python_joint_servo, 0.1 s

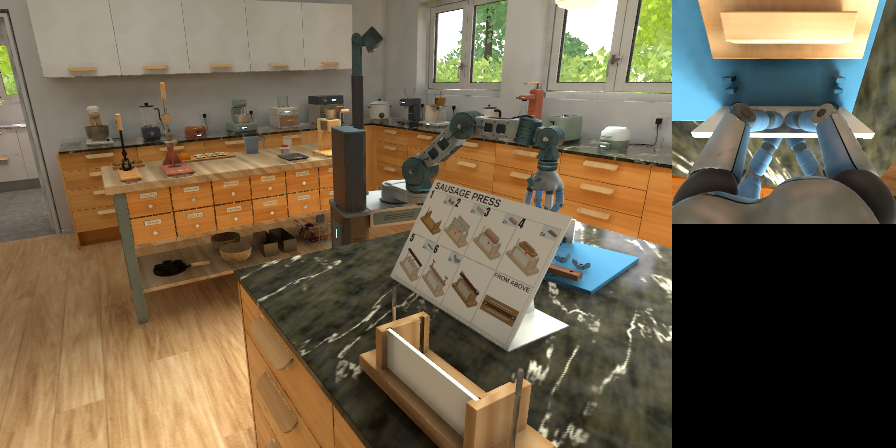R joints 81 -21 39 63 -1 78 -127, 329 -578 81, 0 0 -100, 38 93 0, 10, tips 0 -15 155, 15 0 156, 0 14 155, -14 0 156. Torso joints 583. Base. Camera -713 -1762 553, 25 91 -32, 96 -28 -3
arm.servo_j([1.408, -0.363, 0.675, 1.108, -0.013, 1.356, -2.213])
arm.gripper.move(0.010)
arm.move_thumb(0.000, -0.015, 0.155)
arm.move_index(0.015, 0.000, 0.156)
arm.move_middle(0.000, 0.014, 0.155)
arm.move_ring(-0.014, 0.000, 0.156)
torso.move(0.583)
base.move(0.000, 0.000, 0.000)

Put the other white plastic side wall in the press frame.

arm.servo_j([1.405, -0.359, 0.673, 1.099, -0.016, 1.367, -2.212])
arm.gripper.move(0.000)
arm.move_thumb(0.000, 0.003, 0.145)
arm.move_index(-0.014, 0.000, 0.136)
arm.move_middle(0.000, -0.013, 0.136)
arm.move_ring(0.014, 0.000, 0.137)
base.move(0.000, 0.000, 0.001)
